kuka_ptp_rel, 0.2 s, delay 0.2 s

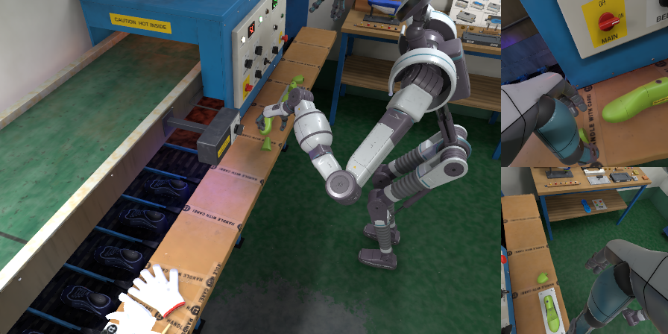R joints 165 52 -110 120 -62 110 22, 551 -250 490, 42 13 -90, -62 -68 -39, 119, tips 21 -14 152, 30 130 154, 6 130 155. L joints 54 46 -37 127 27 -84 64, 654 176 91, 7 -17 -98, -99 -17 -4, 68, tips 21 -14 153, 30 -102 155, 6 -101 154. Torso joints 437. Base. Camera 198 1692 1274, 26 -69 -67, -94 -35 0

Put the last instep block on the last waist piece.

R: PTP_REL {A1 0.02, A2 -0.04, A3 0.02, A4 0.03, A5 0.05, A6 0.00, A7 0.07}
L: PTP_REL {A1 -0.52, A2 0.43, A3 0.25, A4 -0.92, A5 0.14, A6 1.38, A7 -0.56}
L: GRIP(68.4)
